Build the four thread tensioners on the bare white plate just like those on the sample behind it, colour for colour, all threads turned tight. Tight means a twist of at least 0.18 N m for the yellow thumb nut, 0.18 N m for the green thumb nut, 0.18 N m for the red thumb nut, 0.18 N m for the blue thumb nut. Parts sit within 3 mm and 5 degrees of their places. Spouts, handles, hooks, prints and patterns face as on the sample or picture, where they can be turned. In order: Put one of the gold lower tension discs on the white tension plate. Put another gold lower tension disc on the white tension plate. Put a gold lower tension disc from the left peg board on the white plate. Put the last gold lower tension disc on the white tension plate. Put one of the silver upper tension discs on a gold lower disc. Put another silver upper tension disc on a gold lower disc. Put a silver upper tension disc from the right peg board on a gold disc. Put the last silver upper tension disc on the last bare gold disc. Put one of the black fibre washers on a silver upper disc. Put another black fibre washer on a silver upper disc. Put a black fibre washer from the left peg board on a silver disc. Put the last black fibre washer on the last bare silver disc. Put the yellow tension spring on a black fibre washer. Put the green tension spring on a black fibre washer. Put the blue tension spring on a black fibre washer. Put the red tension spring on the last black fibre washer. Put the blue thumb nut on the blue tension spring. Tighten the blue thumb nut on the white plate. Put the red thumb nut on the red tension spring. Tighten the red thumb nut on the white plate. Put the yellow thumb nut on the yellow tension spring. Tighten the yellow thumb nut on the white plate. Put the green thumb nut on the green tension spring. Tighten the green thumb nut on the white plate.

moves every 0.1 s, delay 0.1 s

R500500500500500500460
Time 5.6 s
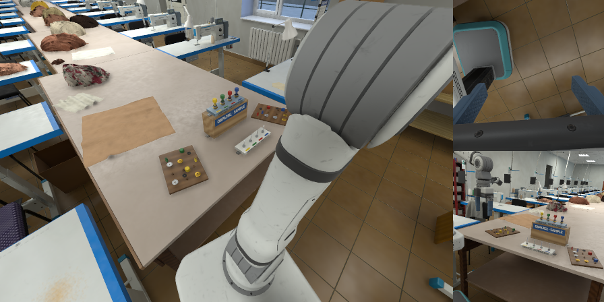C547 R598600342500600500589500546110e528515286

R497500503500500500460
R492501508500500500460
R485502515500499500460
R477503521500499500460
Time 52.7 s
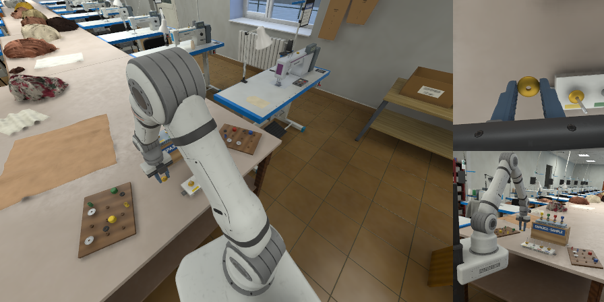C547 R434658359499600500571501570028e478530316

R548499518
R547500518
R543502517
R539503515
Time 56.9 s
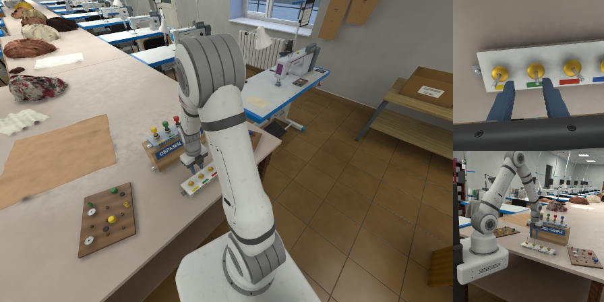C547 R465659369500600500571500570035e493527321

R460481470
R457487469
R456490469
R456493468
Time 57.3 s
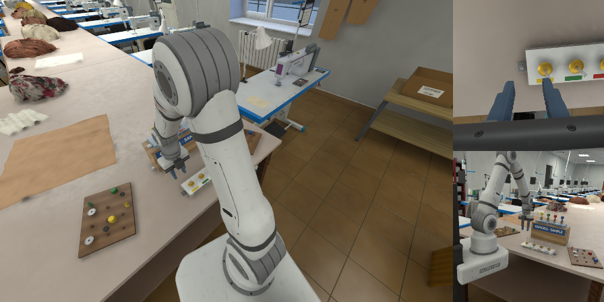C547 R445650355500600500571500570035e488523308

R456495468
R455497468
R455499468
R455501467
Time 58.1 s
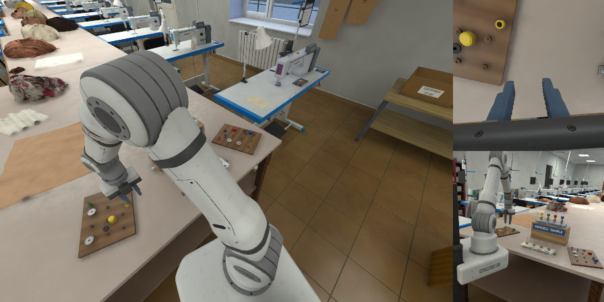C547 R406650327500600500571500570035e469529299

R456508468
R456510469
R457513469
R458516469
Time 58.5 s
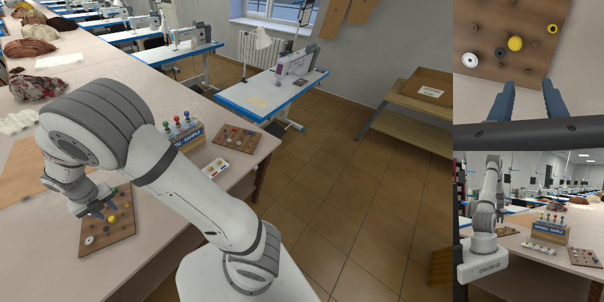C547 R387654314501600500571500570035e456536294

R459519470
R465523474
R471526479
R480527486
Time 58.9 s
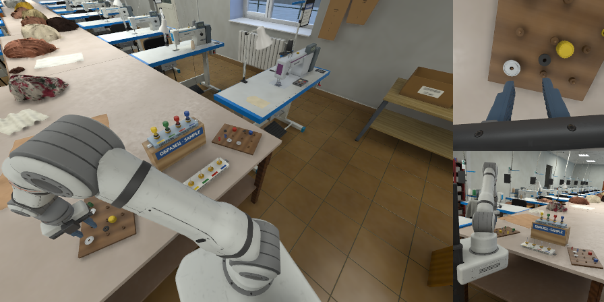C547 R373662303501600500571500570035e446545291

R489525492
R495518497
R498511499
R500506500
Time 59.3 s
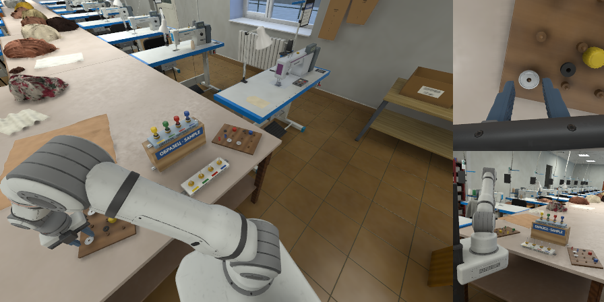C547 R368672300500600500571500570035e438553289

hold
R501500500501500500500
hold
hold
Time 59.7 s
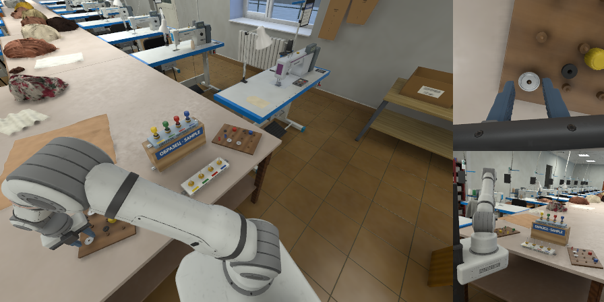C547 R368673300500600500571500570035e438554289

R500504501
R501509501
R500510501
R500507500
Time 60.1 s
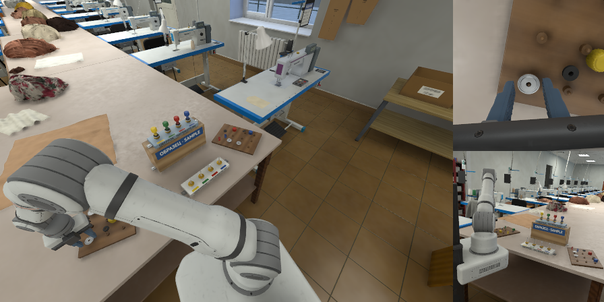C547 R369675300500600500571500570035e438555289

R500504500
hold
hold
R500500500500500500481
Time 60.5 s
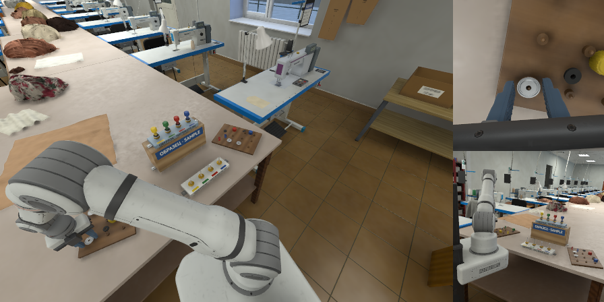C547 R369677300500600500571500570035e437556289

hold
hold
hold
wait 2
R501493500
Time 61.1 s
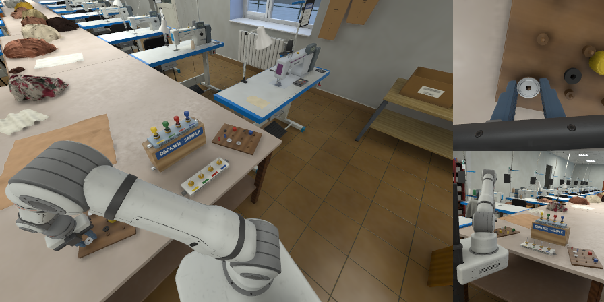C547 R368677300500600500571500570028e437556289

R502486501
R510479507
R520477514
R530478521
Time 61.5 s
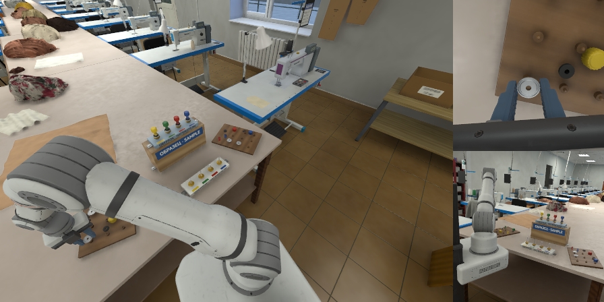C547 R372671302500600500571500570028e442549291

R537482525
R540486528
R541488529
R542490529
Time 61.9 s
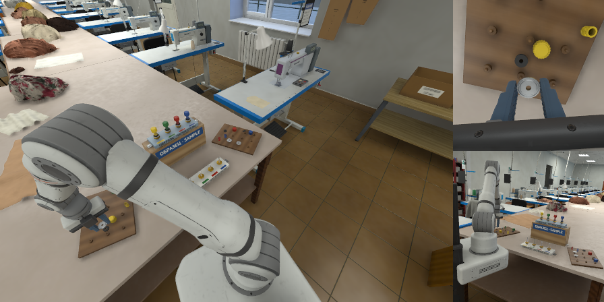C547 R388663313500600500571500570028e454539296

R542492529
R542494529
R542495529
R542495529
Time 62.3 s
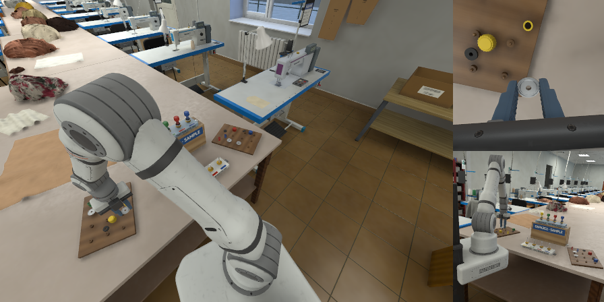C547 R406660326500600500571500570027e465532301

R542496529
R542497529
R542497530
R542498530
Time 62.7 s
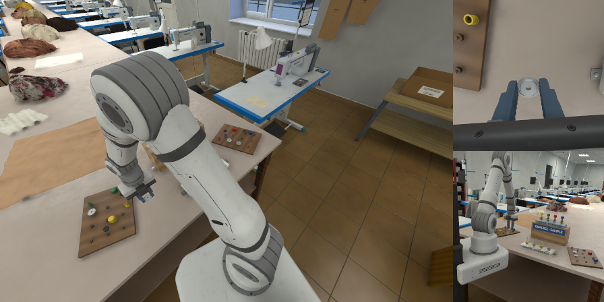C547 R424658338500600500571500570027e476528306

R542499529
R542500529
R542500529500500500500
R539502527
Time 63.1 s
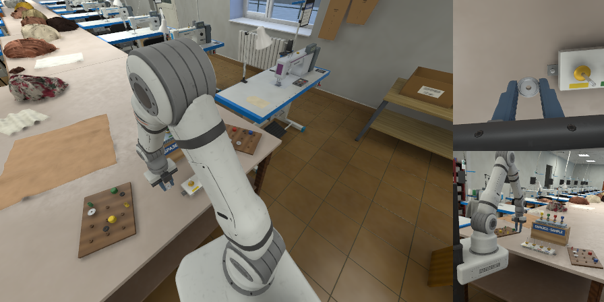C547 R443658351500600500571500570027e485526311

R534503524
R527505519500500499500
R520506514
R511507508
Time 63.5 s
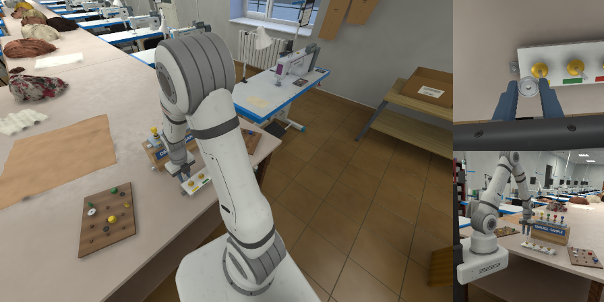C547 R457660360500600500571501570027e489526316

R504506502
R500504500
hold
hold
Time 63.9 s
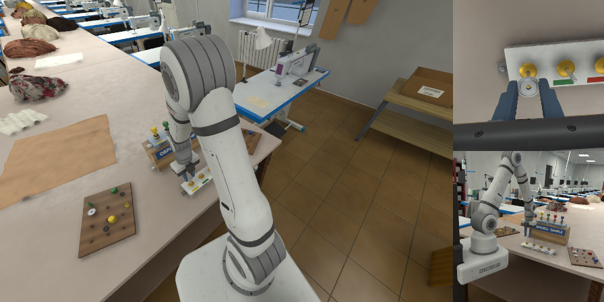C547 R459662361500600500571500570027e489527318

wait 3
R500500499
R500502499
R500504500
hold
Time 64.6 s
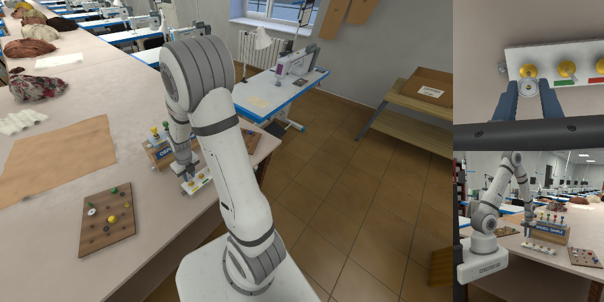C547 R458663361500600500571500570027e488527318

hold
hold
R500505500
R500511500
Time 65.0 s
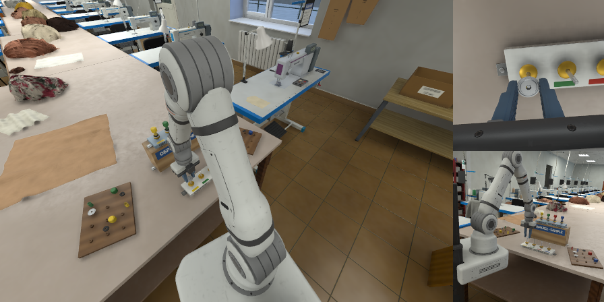C547 R458664361500600500571500570027e488528319

R500515500
R500515500
R501513500
R500511500
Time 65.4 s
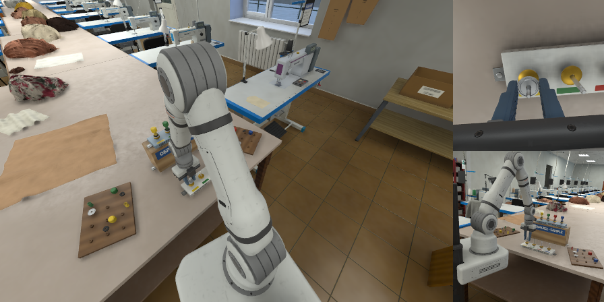C547 R459670361500600500571500570027e485531323

R500507499
R500504500500500500510
R500502500500500500509
hold
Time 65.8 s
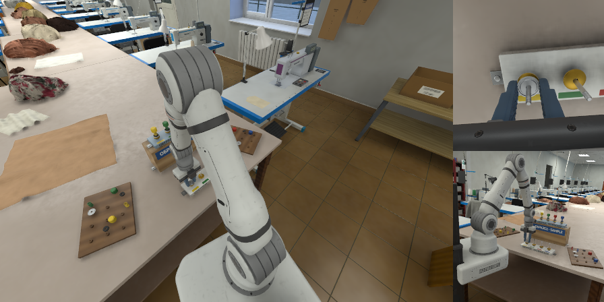C547 R459673361500600500571500570035e484532325

hold
hold
hold
R500493500
R500484500
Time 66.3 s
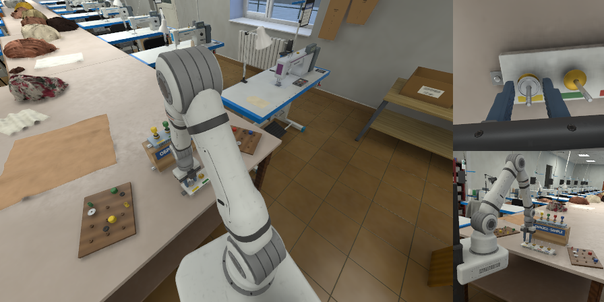C547 R459672361500600500571500570036e485532324

R497474499
R492469496
R476470491
R460476487
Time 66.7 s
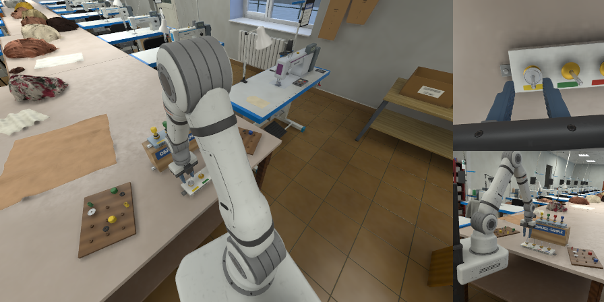C547 R453660359500600500571500570036e487526316

R450483484
R448489483
R448492482
R447495482
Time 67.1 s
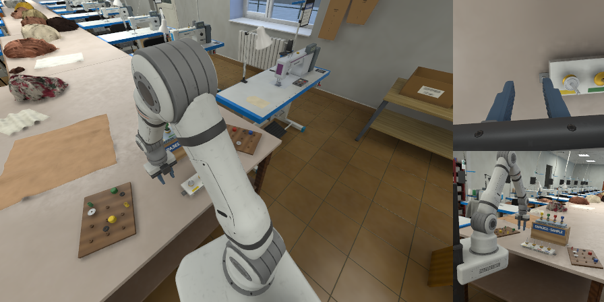C547 R431654353500600500571500570036e479527310

R447498483
R447499483
R447500482
R448502482
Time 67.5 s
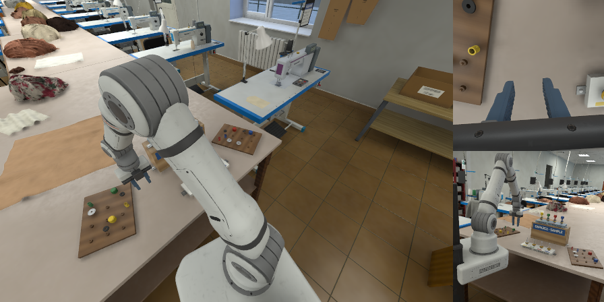C547 R408653345501600500571500570036e467533308

R448504483
R448505483
R448507483
R448509483
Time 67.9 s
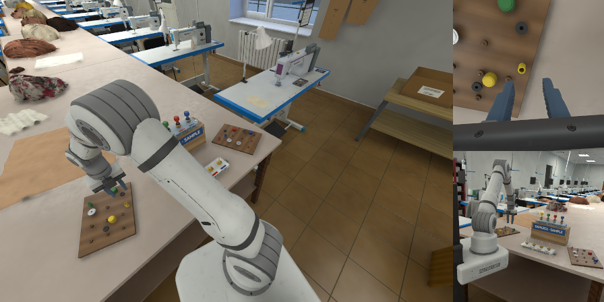C547 R385655338501600500571500570036e454542306

R448512483
R450515483
R456519485
R463522488
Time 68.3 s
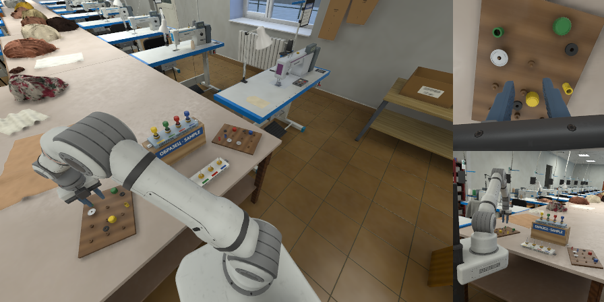C547 R364662331501600500571500570036e440557304

R474523492
R484522494
R492517497
R497512500
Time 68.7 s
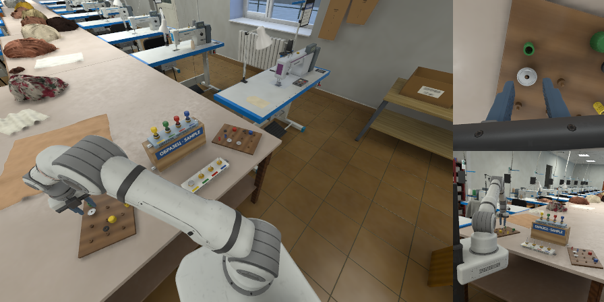C547 R356671328500600500571500570036e433567304

hold
R501501500
hold
hold
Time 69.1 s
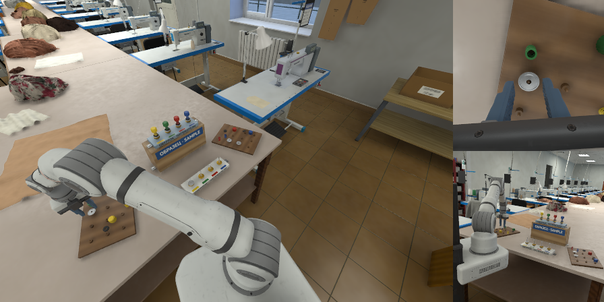C547 R356673328500600500571500570036e432568304

R501505501
R501510501
R500510500
R500507500501500500500
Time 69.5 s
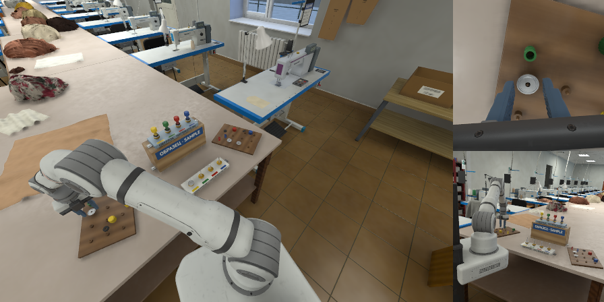C547 R356676329500600499571500570036e432569304

R500504500
hold
hold
R500500500500500500480
hold
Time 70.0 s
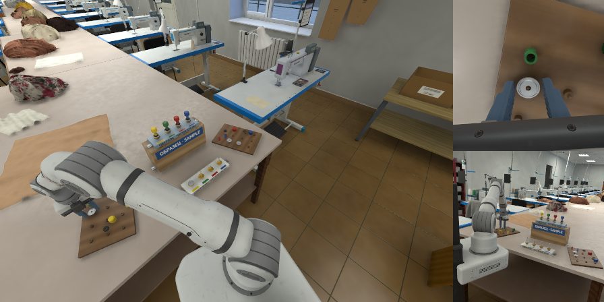C547 R356677329500600500571500570036e431570304

hold
hold
hold
hold
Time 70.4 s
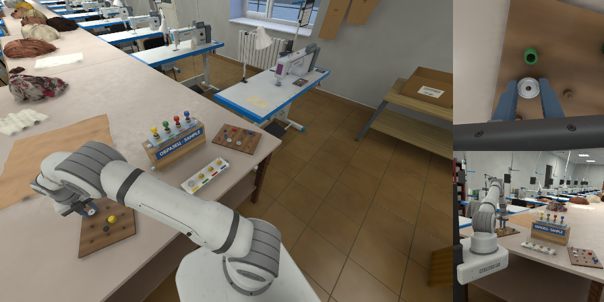C547 R356677329500600500571500570027e431570304

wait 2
R501493500
R503486501
R512480504
R523477509
